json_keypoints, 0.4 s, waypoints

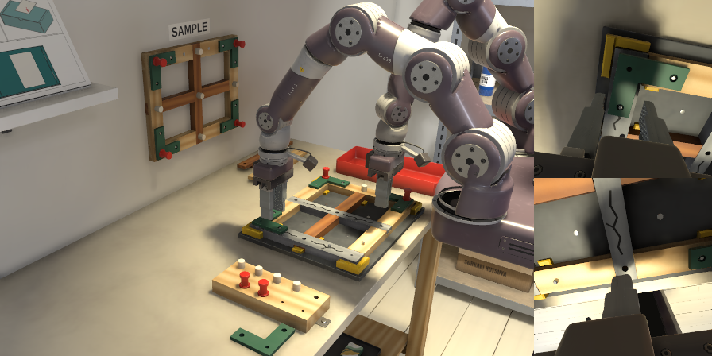R 287 28 85, 1 1 -100, 0 -100 -1, 0. L 488 188 69, -1 0 -100, 0 -100 0, 41. Base. Camera -126 1135 647, 51 -76 -40, -83 -56 2
{"right": {"points": [286.3, 27.2, 205.1, 287.3, 38.4, 85.2, 287.3, 18.4, 85.0]}, "left": {"points": [489.1, 187.2, 189.3, 487.9, 157.4, 69.2, 487.9, 218.1, 69.5]}, "base": [0.0, 0.0, 0.000]}

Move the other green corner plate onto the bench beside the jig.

{"right": {"points": [286.2, 27.5, 205.1, 287.2, 38.6, 85.2, 287.2, 18.6, 85.0]}, "left": {"points": [490.0, 188.3, 153.3, 488.3, 157.8, 33.4, 489.9, 218.4, 33.3]}, "base": [0.2, 0.0, 0.000]}
